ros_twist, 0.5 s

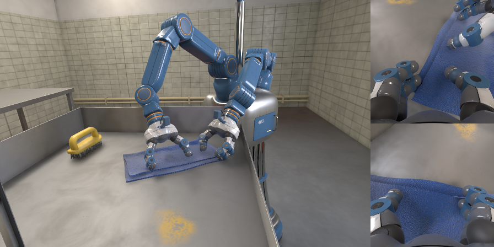R 287 -675 960, 66 -7 -75, -15 -99 -4, 101, tips 0 -63 116, 15 61 118, -14 60 117. L 335 -536 959, 8 -74 -67, -98 -19 10, 42, tips 0 33 116, 15 -32 117, -14 -31 117. Camera 812 -989 1275, -77 56 -32, 60 80 -4

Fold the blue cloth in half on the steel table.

right_twist: {linear: {x: -0.003, y: -0.018, z: 0.002}, angular: {x: 0.00, y: 0.00, z: 0.00}}
right_gripper: {position: 0.101}
right_thumb: {thumb_x: 0.000, thumb_y: 0.000, thumb_z: 0.000}
right_index: {index_x: 0.000, index_y: 0.000, index_z: 0.000}
right_middle: {middle_x: -0.004, middle_y: 0.002, middle_z: 0.000}
left_twist: {linear: {x: 0.000, y: 0.000, z: 0.000}, angular: {x: 0.00, y: 0.00, z: 0.00}}
left_gripper: {position: 0.042}
left_thumb: {thumb_x: 0.000, thumb_y: 0.000, thumb_z: 0.000}
left_index: {index_x: 0.000, index_y: 0.000, index_z: 0.000}
left_middle: {middle_x: 0.000, middle_y: 0.000, middle_z: 0.000}
